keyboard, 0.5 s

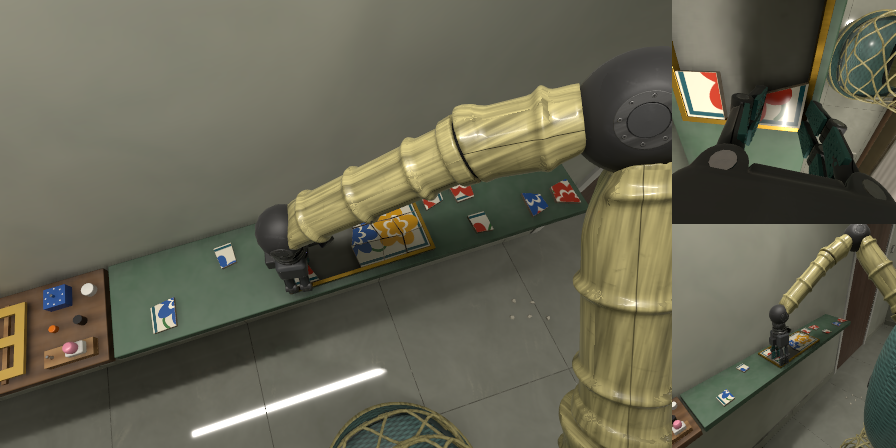R -112 824 258, 0 100 0, 13 0 -99, 53. Base. Camera 856, -3 91 41, 100 4 0

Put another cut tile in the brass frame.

> a1 f1 s1 z14
